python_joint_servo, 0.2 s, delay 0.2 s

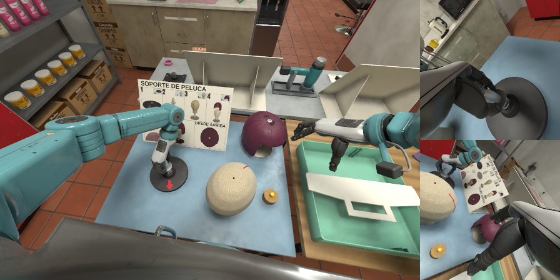R joints 41 64 -39 129 69 -68 9, 400 -216 326, 0 0 -100, 71 70 0, 96, tips 15 -12 123, 21 106 124, 4 106 125. L joints 60 25 -84 57 82 -100 -157, 404 253 90, 1 0 -100, 98 -18 1, 29, tips 14 -25 124, 21 -68 126, 4 -68 126. Torso joints 404. Base. Head 10 54. Camera 111 13 711, 58 10 -81, 17 -98 0
right.servo_j([0.721, 1.109, -0.676, 2.252, 1.202, -1.183, 0.163])
right.gripper.move(0.096)
right.move_thumb(0.015, -0.012, 0.123)
right.move_index(0.021, 0.106, 0.124)
right.move_middle(0.004, 0.106, 0.125)
left.servo_j([1.042, 0.430, -1.471, 0.989, 1.437, -1.746, -2.743])
left.gripper.move(0.029)
left.move_thumb(0.014, -0.025, 0.124)
left.move_index(0.021, -0.068, 0.126)
left.move_middle(0.004, -0.068, 0.126)
torso.move(0.404)
base.move(0.000, 0.000, 0.000)
head.move(0.176, 0.941)

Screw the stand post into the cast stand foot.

right.servo_j([0.723, 1.109, -0.675, 2.254, 1.203, -1.185, 0.164])
left.servo_j([1.000, 0.497, -1.356, 0.955, 1.596, -1.652, -2.423])
left.gripper.move(0.055)
left.move_thumb(0.015, -0.010, 0.124)
left.move_index(0.021, -0.083, 0.125)
left.move_middle(0.004, -0.084, 0.125)
